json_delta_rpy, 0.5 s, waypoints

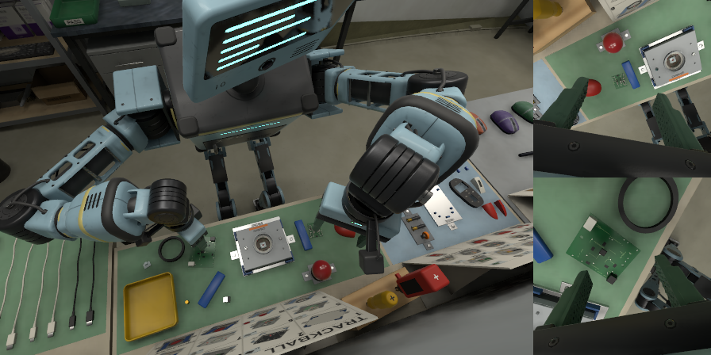R 378 -216 71, 0 0 -100, -83 -56 0, 72. L 530 82 278, -1 -1 -100, -61 -79 2, 74. Base. Camera 639 -105 727, -50 17 -85, 29 96 3

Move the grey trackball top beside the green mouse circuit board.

{"right": {"position": {"x": 0.1, "y": 0.3, "z": 0.0}}, "left": {"position": {"x": -55.6, "y": -73.6, "z": -24.8}, "rotation": {"roll": 0.0, "pitch": -0.5, "yaw": -24.5}}, "base": {"forward": 0.1, "left": -0.1, "turn_left": 0.0}}
